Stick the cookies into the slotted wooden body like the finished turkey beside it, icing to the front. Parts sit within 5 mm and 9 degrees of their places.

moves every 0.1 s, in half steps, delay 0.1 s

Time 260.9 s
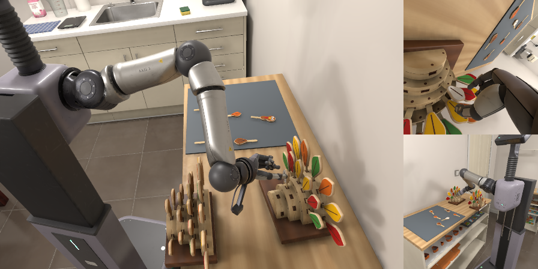C542 R537645367595532501487535593023t512514604i512564605m505536562r491534555e487577404

R454450551498502521500e479442563
R459468569496502538500
R464490580495502554500
R468508587493502563500
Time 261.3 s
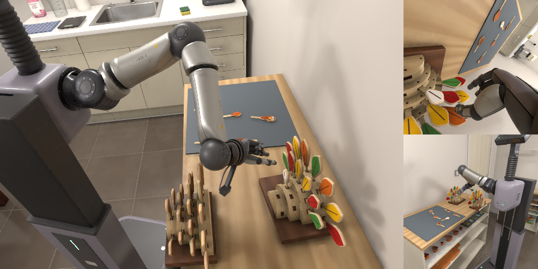C542 R530640376588548499482534592023t513514604i512564605m505536562r491534555e483568415

R469518592494502566500
R469522598493502568500
R466526604493502568500
R464526607493502568500
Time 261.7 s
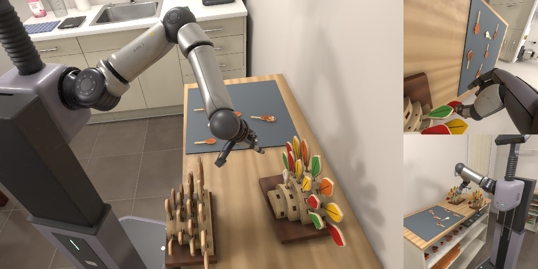C542 R525645391564577496471529591023t513514604i512564605m505536562r491534555e478565430

R464528607493504568500
R462528606493504568500
R463528605495504569500
R466526599495504569500
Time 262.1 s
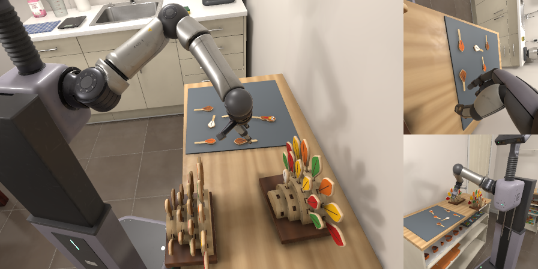C542 R518650408531595492464520591024t513514604i512564605m505536562r491534555e474567440

R470524595495504569500
R474522588493504568500
R477522580494504566500
R483524570495502560500
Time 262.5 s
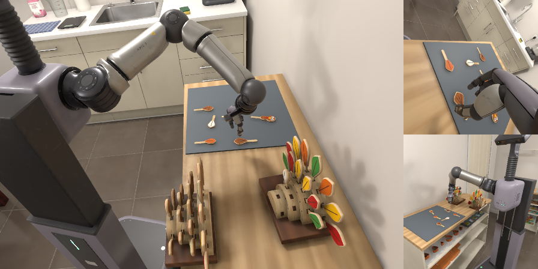C542 R512654423493599488460508591024t513514604i512564605m505536562r491534555e474573443

R487528556496502552500
R492534538497502537500
R495536524
R496528513500502509500
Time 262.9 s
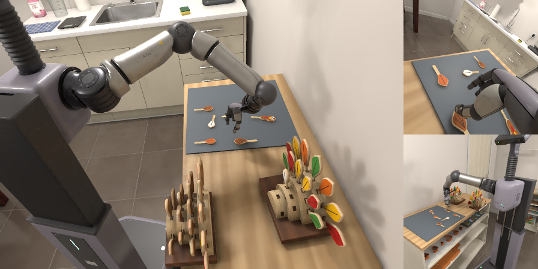C542 R510659430470594486460501591024t513514604i512564605m505536562r491534555e478581441

hold
hold
hold
hold
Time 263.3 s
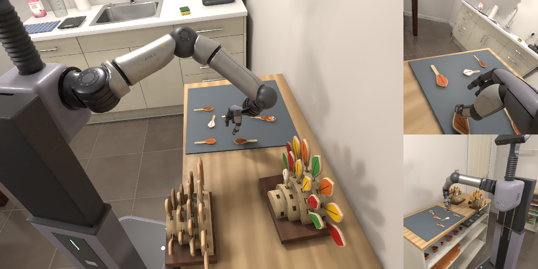C542 R510661431468594486460500592024t513514604i512564605m505536562r491534555e478583441

hold
hold
R498498499
R499498497
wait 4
B504500500
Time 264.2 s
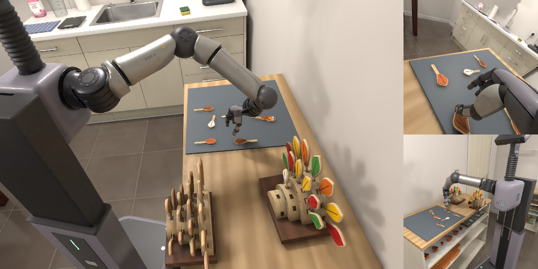C542 R510661431468594486460500592024t513514604i512564605m505536562r491534555e479583441

B515500500
B530499501
B545499501
B555499502
